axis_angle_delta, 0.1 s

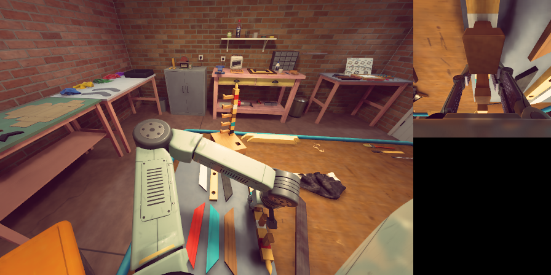R 395 -360 38, 29 -19 -94, 55 84 0, 40. Base. Head -29 36. Camera 233 -42 577, 71 -39 -58, -48 -88 0

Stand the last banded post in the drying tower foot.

position: 0.0 0.0 -0.4
base: 0.0 0.0 0.0
head: 0.1 0.0
